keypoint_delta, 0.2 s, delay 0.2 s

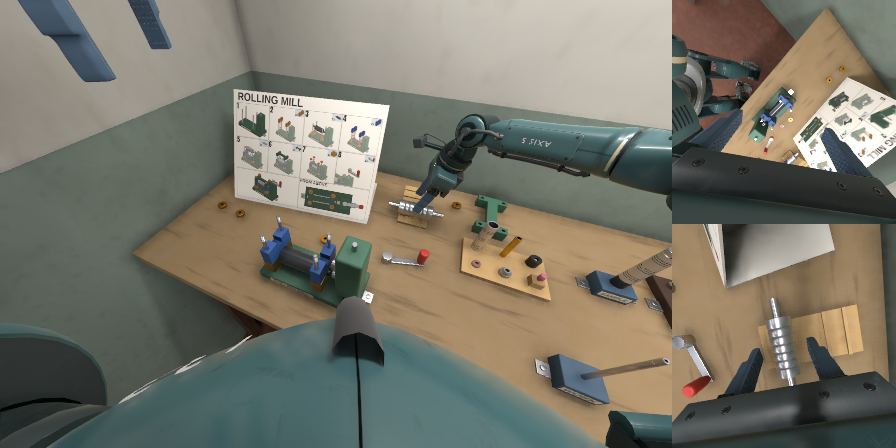R 227 407 455, -26 96 10, 34 -1 94, 62. L -195 45 266, 0 100 0, -11 0 99, 110. Base. Head 4 48. Camera 472, 0 74 67, 100 0 0

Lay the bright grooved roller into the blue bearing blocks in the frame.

R497535499500501501501501501 L500500500 B500500500 E500499
